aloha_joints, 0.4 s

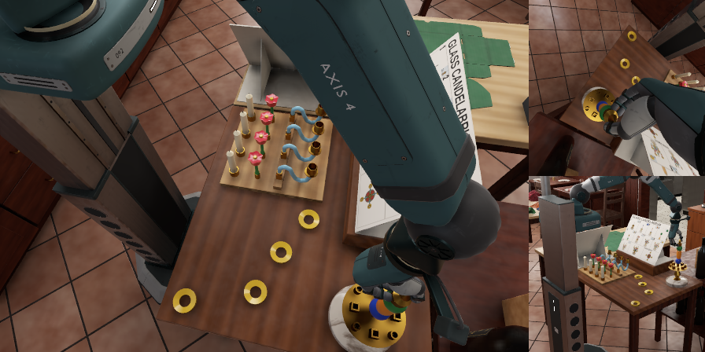R joints 23 63 73 44 165, 635 -253 294, 59 -8 -80, -79 11 -60, 25, tips 15 27 124, 21 67 125, 4 66 125. Torso joints 936. Base. Camera 476 -380 799, -15 50 -86, 98 21 -5
[0.406, 1.105, 1.269, 0.771, 2.872, 0.26, 0.015, 0.027, 0.124, 0.021, 0.067, 0.125, 0.004, 0.066, 0.125, 0.936, 0.000, 0.000, 0.000]

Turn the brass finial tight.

[0.402, 1.107, 1.265, 0.775, 2.935, 0.34, 0.015, 0.022, 0.124, 0.021, 0.072, 0.126, 0.004, 0.070, 0.125, 0.936, 0.000, 0.000, 0.000]
